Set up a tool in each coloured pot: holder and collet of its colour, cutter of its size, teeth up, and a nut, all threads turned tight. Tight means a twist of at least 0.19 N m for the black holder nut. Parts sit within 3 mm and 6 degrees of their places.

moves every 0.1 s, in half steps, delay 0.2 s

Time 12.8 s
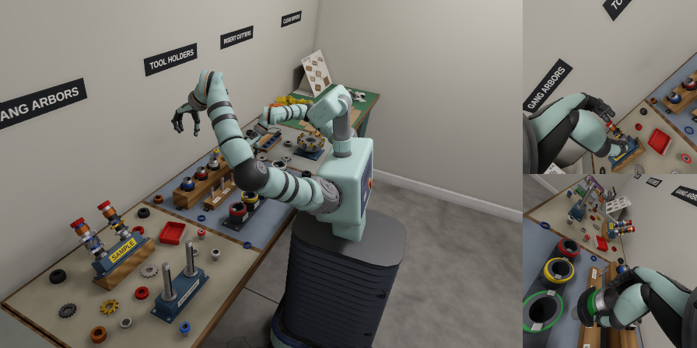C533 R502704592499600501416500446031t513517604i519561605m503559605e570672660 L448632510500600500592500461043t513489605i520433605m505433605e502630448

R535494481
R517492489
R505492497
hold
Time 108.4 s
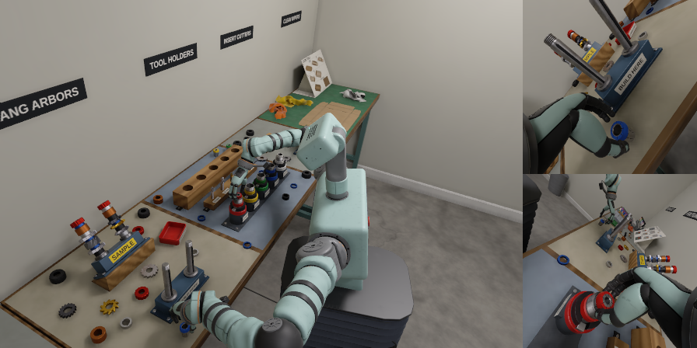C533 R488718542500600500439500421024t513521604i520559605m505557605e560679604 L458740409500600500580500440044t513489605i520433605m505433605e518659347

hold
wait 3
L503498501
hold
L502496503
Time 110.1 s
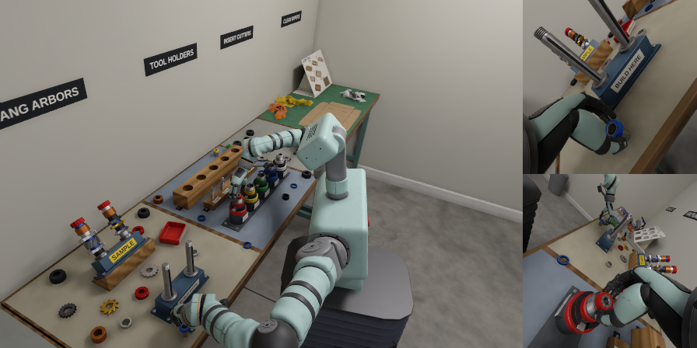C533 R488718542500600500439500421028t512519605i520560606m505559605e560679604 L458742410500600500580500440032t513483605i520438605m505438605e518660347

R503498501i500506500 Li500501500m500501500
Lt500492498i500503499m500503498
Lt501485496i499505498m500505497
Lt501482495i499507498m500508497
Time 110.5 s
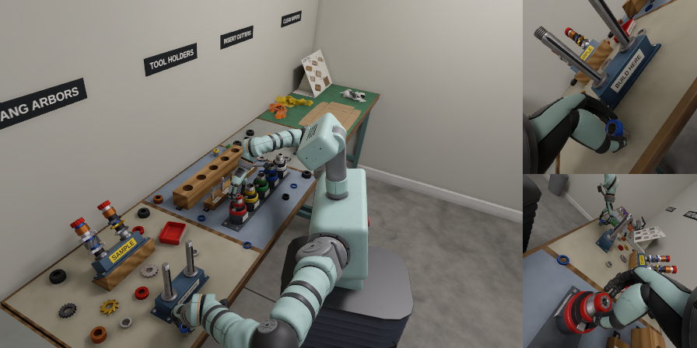C533 R488718542500600500439500421040t512514605i520566606m505565605e560679604 L458742410500600500580500440027t513482605i520443606m505442606e518660347

Lt501484496
L503496501i499508498
Lm499509497
R502494499 L503490501
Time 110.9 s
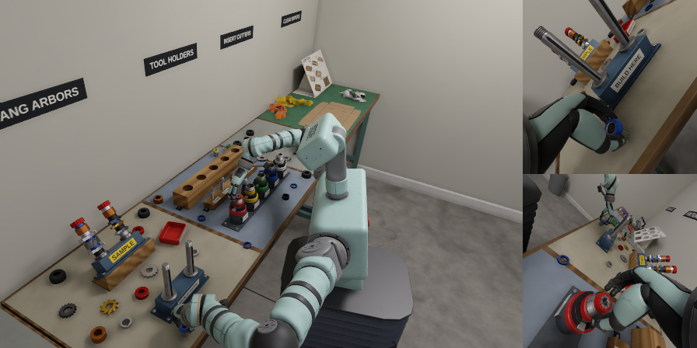C533 R488718542500600500439500421043t512511605i520567606m505567605e560679604 L458742409500600500580500440025t513479604i520443605m506441605e518660347

R502490499 L503478501
R503482501m501500500 L503460505500502500500
R504472502498502501500 L508444514500504500500
R505460516498510501500 L519440535500506500500
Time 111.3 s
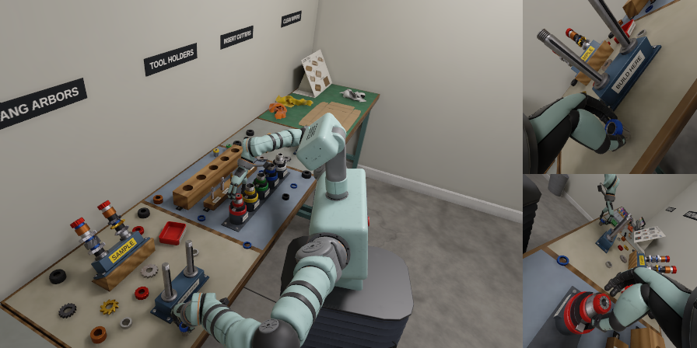C533 R488717542500600500439500421043t512511605i520567606m505567605e560678604 L458739410500600500580500440025t513480604i520443605m505442605e519658347

R509454537500522500500 L532448563500508500500
R512458558500530500500 L540456581500510500500
R514468576500534500500 L543464589500510500500
R515478585500534500500 L544468590500510500500e446504526
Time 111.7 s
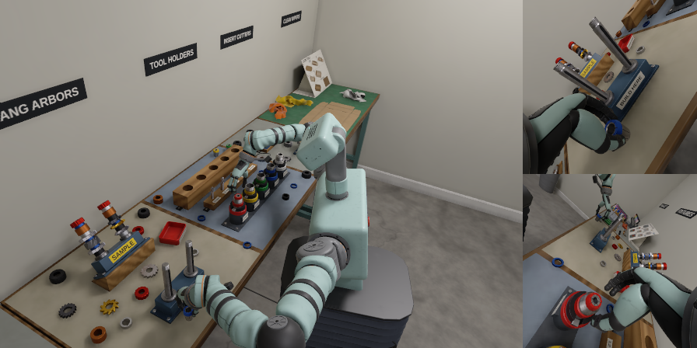C533 R489708547500600500430500428044t512511605i520567606m506567605e568669605 L463728420500600500577500436024t513479604i520444605m505442605e518656348

R516482587500534500500 L544470590502510499500e437502539
R516484587502536499500 L541468592502512499500
R518484586502536499500 L538468592500512500500
R518484586501536502500 L533470592501510502500
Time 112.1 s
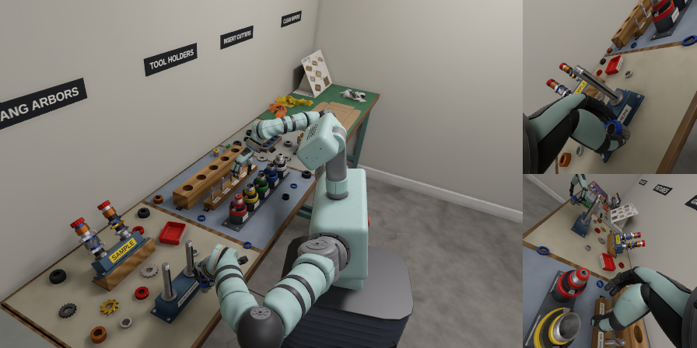C533 R492704566500600500414500449044t512511605i520567606m506567605e582649600 L472721440500600500571500430024t513479604i520444605m505442605e505657355

R516484584501534502500 L529470593503510501500
R515484573502530499500 L527468596502510499500
R513488555502522499500 L522468597500510500500e438482594
R511494533500514500500 L519468596500510500500e449478597
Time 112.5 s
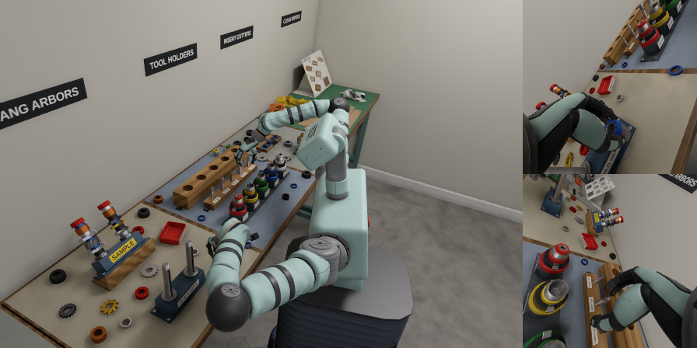C533 R495701585500600500404500473044t512511605i520567606m506567605e588637593 L479715461500600500566500424024t513479604i520444605m505442605e488656372

L517468595503510501500e460482595
R503496501 L514468595503512501500
L509468595502512499500
L508468596502510499500
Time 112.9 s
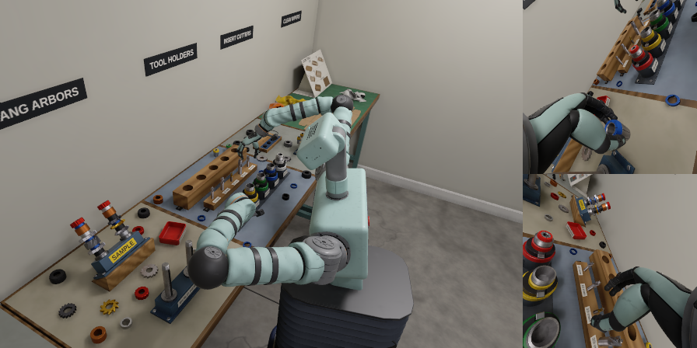C533 R496700591500600500402500482044t512511605i520567606m506567605e589636592 L483709483500600500559500420024t513479604i520444605m505442605e479652395

L506468597503510501500
L504468594503510501500
L503470592503510501500
R502496496 L500474580503508501500
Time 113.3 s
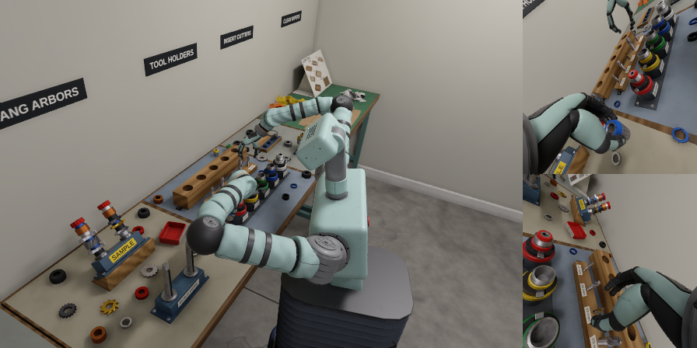C533 R496700591500600500402500482044t512511605i520567606m506567605e589636592 L484703502501600499553499415024t513479604i520444605m505442605e477649411

L500478557503506501500
L499484533
L500492512503502501500
hold
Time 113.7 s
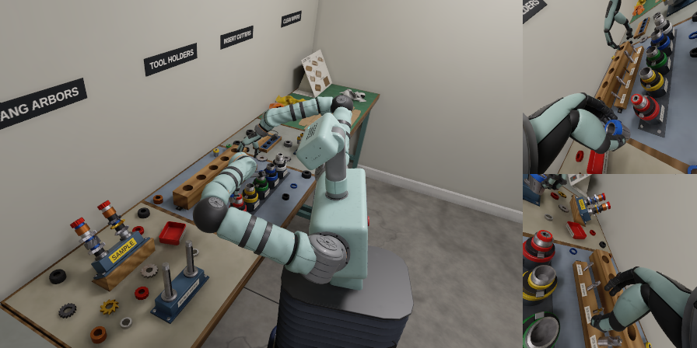C533 R496700591500600500402500482044t512511605i520567606m506567605e589636592 L485698520501600499548499412024t513479604i520444605m505442605e478648427

L500496496
L501496497501500502500
L501496497
hold
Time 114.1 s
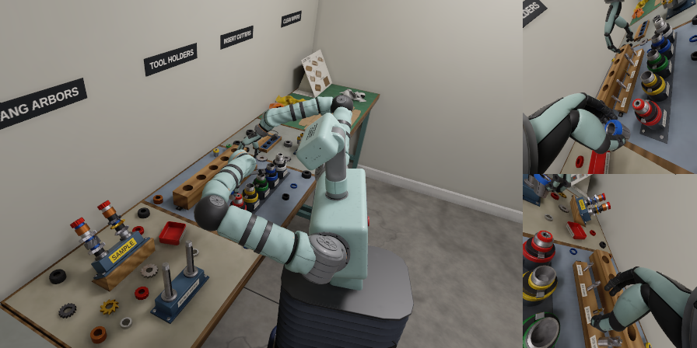C533 R496700591500600500402500482044t512511605i520567606m506567605e589636592 L484697522500600500547500412024t513479604i520444605m505442605e478649428

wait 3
R502496496 L502496496
R504496495 L501496494
hold
hold
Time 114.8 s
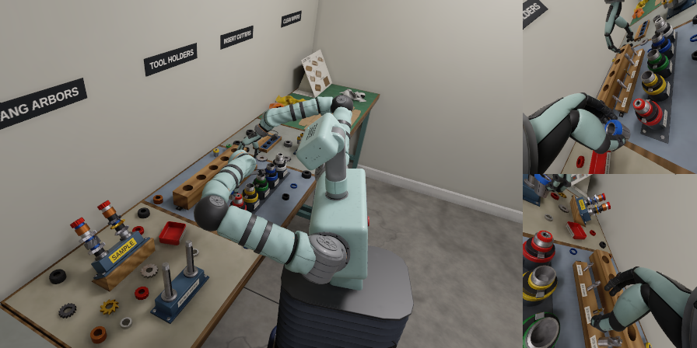C533 R496700591500600500402500482044t512511605i520567606m506567605e589636591 L484697522500600500547500412024t513479604i520444605m505442605e478649428

hold
B499498501
B498493502
B495485505
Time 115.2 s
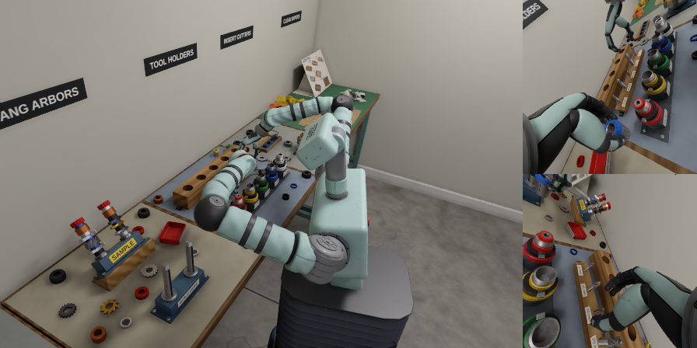C533 R496700591500600500402500482044t512511605i520567606m506567605e589636592 L484697521500600500547500412024t513479604i520444605m505442605e478649428

R504496502 B492477507
B490469509
B488462512
B486456514
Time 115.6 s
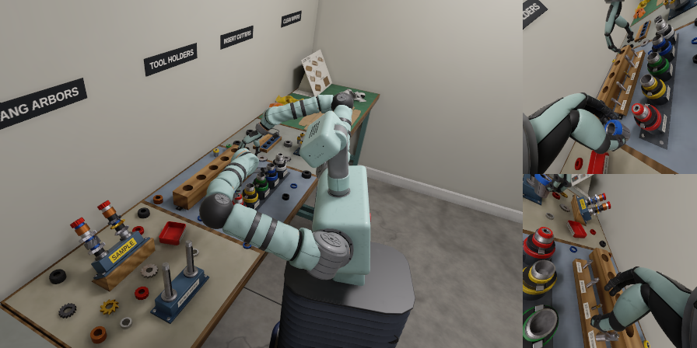C533 R499700597500600500402500480044t512511605i520567606m506567605e592636600 L488697528500600501549501413024t513479604i520444605m505442605e484648435

Lt500484496m500508498 B484450516
B483445517
B482441519
B481438519
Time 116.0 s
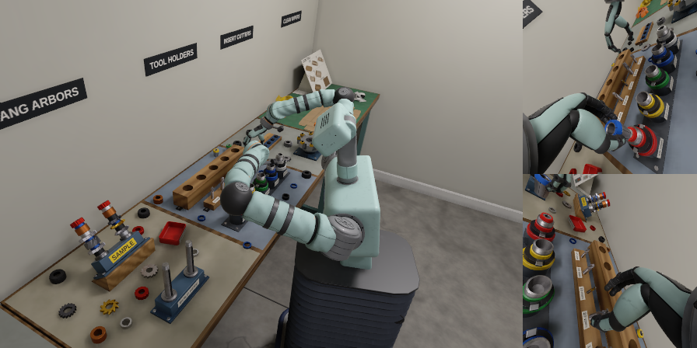C533 R504700613500600500403500475044t512511605i520567606m506567605e596636621 L496697543500600501553500415024t513479604i520444605m505442605e497649450

B479435520
B479434521
B479434521
B480435520
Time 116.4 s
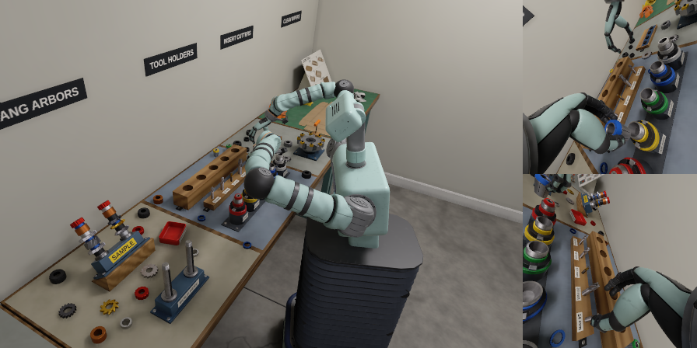C533 R509700635500600500405500469044t512511605i520567606m506567605e601636647 L506697564500600500558500419024t512479604i520444605m505442606e512649471

B480436520
B481439519
B482443518
B483446517
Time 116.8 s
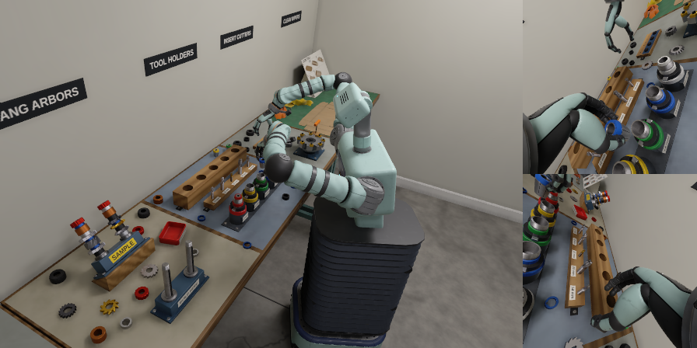C533 R513700656500600500407500463044t512511605i520567606m506567605e604636674 L515698585500600500563500423024t512479604i520444605m505442606e526649492

B485452515
B487458513
B489465511
B491472509
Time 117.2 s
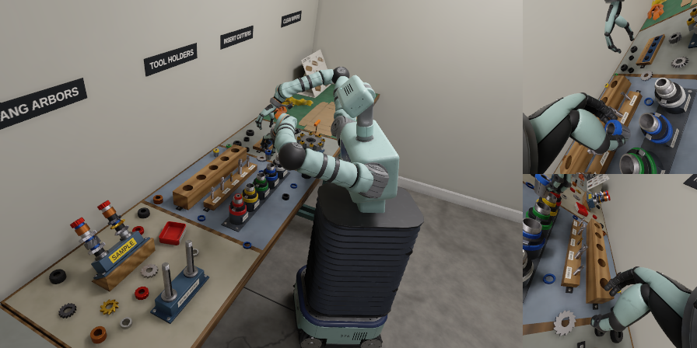C533 R515700672500600500409500459044t512511605i520567606m506567605e605636695 L520697602500600500567500426024t512479604i520444605m505442606e536649509

B493480507
B496487504
hold
hold
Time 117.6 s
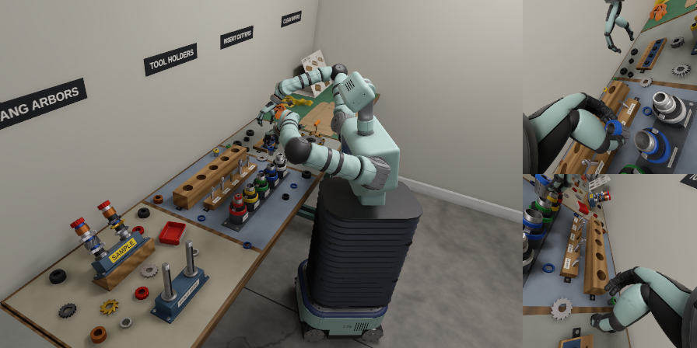C533 R516700680500600500410500457044t512511605i520567606m506567605e605636704 L522697609500600500569500427024t512479604i520444605m505442606e540649516

hold
hold
hold
hold
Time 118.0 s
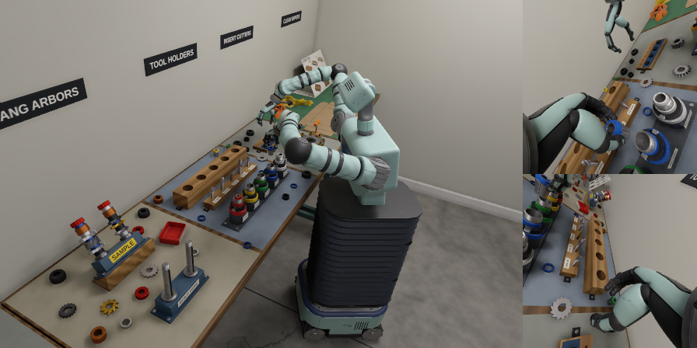C533 R516700679500600500410500457044t512511605i520567606m506567605e605636704 L522697609500600500569500427024t512479604i520444605m505442606e540649517

Lt502484496m500509497
hold
hold
L504522495
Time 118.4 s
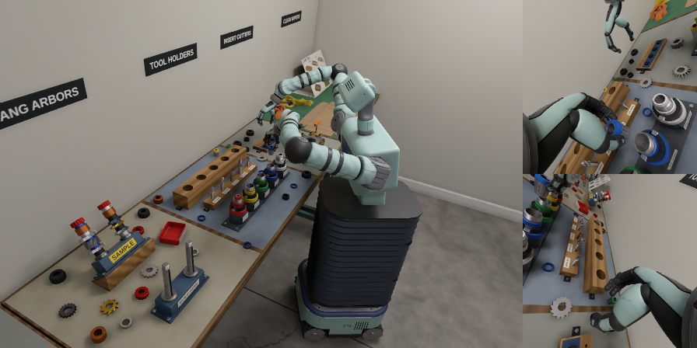C533 R516700680500600500410500457044t512511605i520567606m506567605e605636704 L522697609500600500569500427024t512479604i520444605m505442606e540649517

L506546494
L506548491
L505538492
L504522495
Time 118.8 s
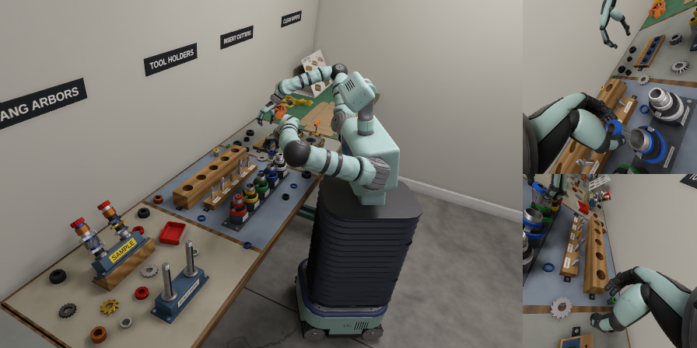C533 R516700679500600500410500457044t512511605i520567606m506567605e605636704 L523706608500600500569500427024t513479604i520444605m505442606e539653516

hold
hold
hold
hold
L503514501
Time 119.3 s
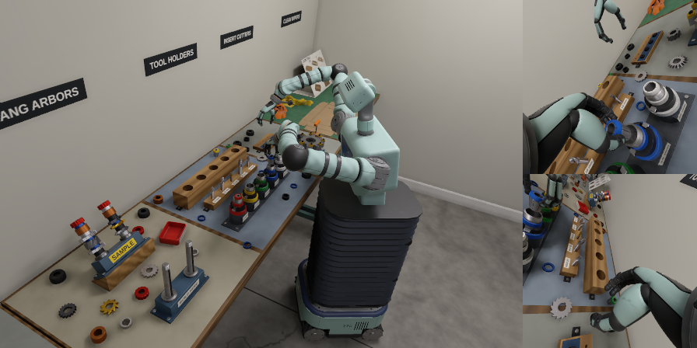C533 R516700679500600500410500457044t512511605i520567606m506567605e605636704 L523709608500600500568500427024t513479604i520444605m505442606e539655516

L505530504
L504530502
L503522501
L504518500
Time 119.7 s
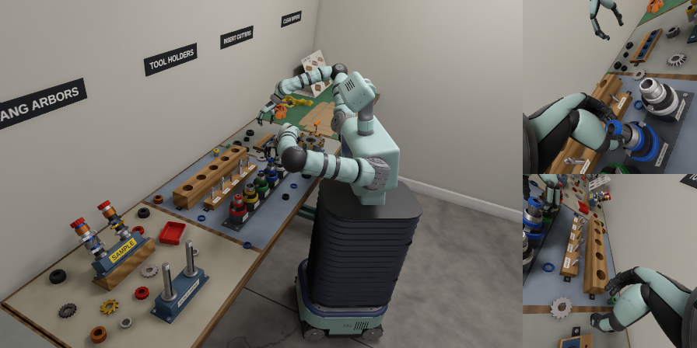C533 R516700679500600500410500457044t512511605i520567606m506567605e605636704 L523714609500600500569500427024t513479604i520444605m505442606e538659517

L503514498
hold
hold
hold
